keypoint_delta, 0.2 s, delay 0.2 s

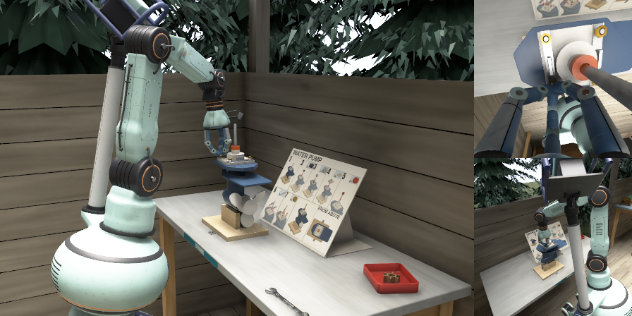R -60 314 1679, 11 99 -5, -20 -3 -98, 0, tips 0 -7 144, 9 2 145, -7 3 145. Base. Camera 1313, 0 20 98, 100 0 0

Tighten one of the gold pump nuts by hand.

R497499503505500496513499495t500494501i500503499m499502499 B500500500
